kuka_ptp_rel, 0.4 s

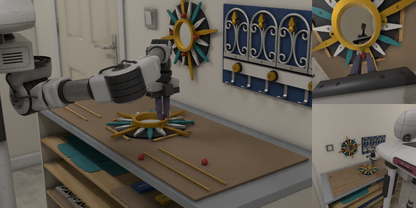R joints 63 101 -81 118 -77 92 -43, 660 -22 72, 1 -1 -100, 99 15 1, 16. Torso joints 576. Base. Camera 9 -1400 569, 40 87 -29, 91 -42 -3

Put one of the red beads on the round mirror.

PTP_REL {A1 0.08, A2 -1.12, A3 -1.94, A4 0.84, A5 -1.90, A6 -1.28, A7 0.36}
GRIP(0.3)
